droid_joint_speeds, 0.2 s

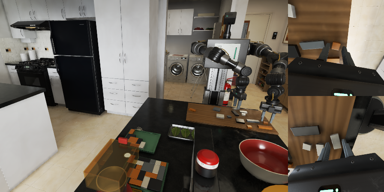R joints 89 -16 -119 77 -61 5 76, 456 79 950, 0 0 -100, -95 -31 0, 38. L joints 84 9 -117 44 -66 15 113, 655 213 949, 0 0 -100, 29 96 0, 38. Torso joints 882. Base. Camera 1779 -355 1496, -90 -23 -36, -25 97 0

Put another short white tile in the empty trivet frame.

[-0.09, -0.01, -0.05, -0.06, 0.04, -0.05, -0.04, 0.66, -0.08, -0.03, -0.02, -0.09, 0.06, -0.01, -0.03, 0.66, 0.000, 0.000, 0.000, 0.00]
